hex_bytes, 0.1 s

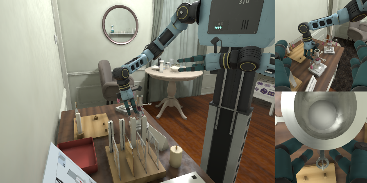R -35 408 856, 24 97 2, 21 -3 -98, 29, tips 19 -23 131, 19 23 131, -19 23 131, -19 -23 131. L 219 118 719, -74 17 65, 66 0 75, 112, tips 19 66 131, 19 -66 131, -19 -66 131, -19 66 131. Base. Camera 1306, 0 32 95, 100 0 0

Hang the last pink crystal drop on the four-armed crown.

804805747800800800BD5800800800800800800800800800800800800800800800800800800000800800800800800800800800800800800800800800800
